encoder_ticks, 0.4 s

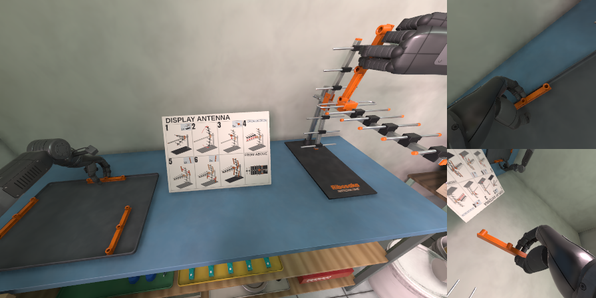R joints 77 44 -12 102 91 -64 -94, 557 -227 479, 97 23 0, -23 97 1, 8, tips 15 36 124, 24 59 125, 6 59 125, -10 42 56, -22 41 52. L joints 62 68 -46 62 75 -65 4, 539 598 34, -11 -9 -99, -96 -25 13, 36, tips 15 -22 124, 24 -71 125, 7 -76 126, -10 -41 66, -22 -39 60. Torso joints 214. Base. Head 9 29. Camera 144 15 516, 80 13 -58, 15 -99 -2
2919,2549,1912,3206,3081,1317,979,8,15,36,124,24,59,125,6,59,125,-10,42,56,-22,41,52,2756,2825,1530,2753,2899,1312,2093,36,15,-22,124,24,-71,125,7,-76,126,-10,-41,66,-22,-39,60,214,0,0,2048,2147,2374

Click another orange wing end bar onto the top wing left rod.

2919,2550,1912,3207,3082,1317,979,0,17,51,119,23,52,122,6,53,121,-11,42,56,-21,41,52,2725,2866,1535,2816,2918,1313,2123,33,15,-22,124,24,-71,125,7,-68,124,-10,-41,65,-21,-39,59,214,0,0,2048,2145,2372
